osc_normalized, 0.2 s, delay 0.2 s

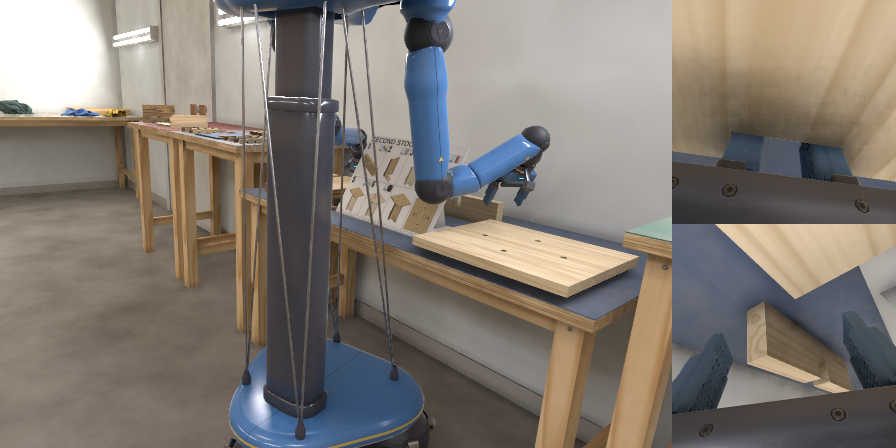R 440 -330 809, 34 39 -86, -75 66 0, 94. L 692 339 715, 20 -5 -98, 26 97 0, 31. Base. Camera -1008 -762 1089, 78 57 -26, 60 -80 4

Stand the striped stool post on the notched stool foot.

[0.000, 0.000, 0.000, 0.000, 0.000, 0.000, -1.00, -0.003, -0.001, 0.125, -0.026, -0.090, 0.001, 0.03, 0.000, 0.000, 0.000]
